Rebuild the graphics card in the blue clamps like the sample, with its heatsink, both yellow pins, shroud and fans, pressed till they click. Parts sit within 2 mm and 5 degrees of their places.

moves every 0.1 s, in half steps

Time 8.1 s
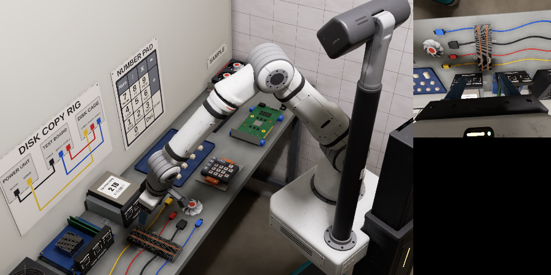C541 R443798506472595516450500413075e528683515

hold
hold
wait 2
R500500497
R500500497500498500500
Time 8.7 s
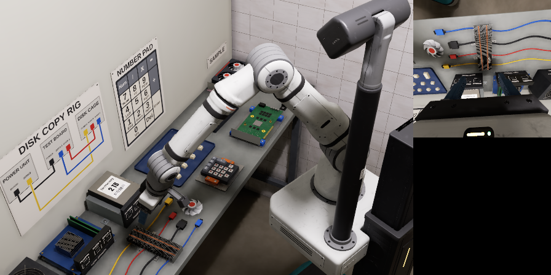C541 R443798506472595517450500414075e527683515

hold
hold
hold
R500508500e500508500
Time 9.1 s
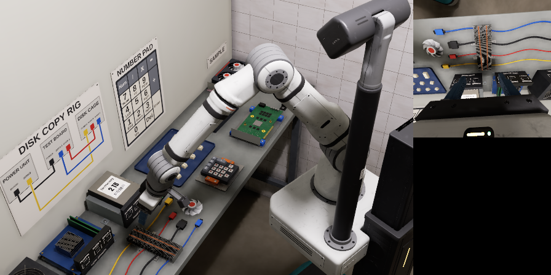C541 R443798506472595516451500413075e527683515

R500522500e500524500
R500538500e500538500
R500550500e498546499
R500554500e496548499
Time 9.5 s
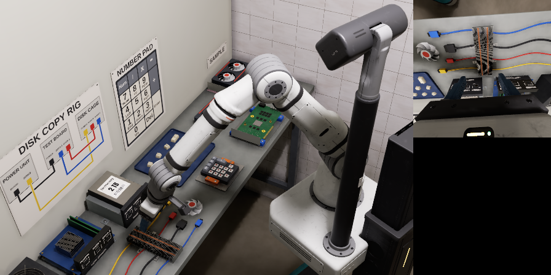C541 R443805506472595516450500413075e527690515

R500550500e497546498
R500542500e500542500
R500540500e500540500
R500538500e502538501
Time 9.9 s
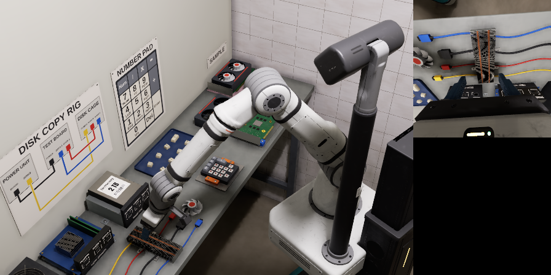C541 R442817506472595516451500413075e526700515

R500538500e502540501
R500532500e506538502
R500520500e508528503
hold
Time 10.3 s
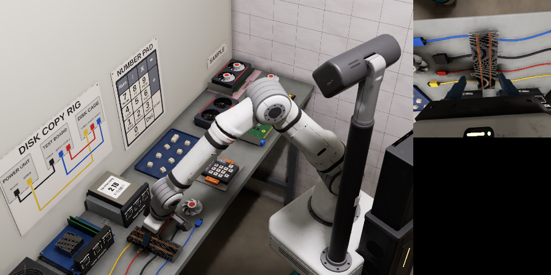C541 R442822506472595516451500413075e527707515

hold
hold
hold
hold
R500510490499502502500
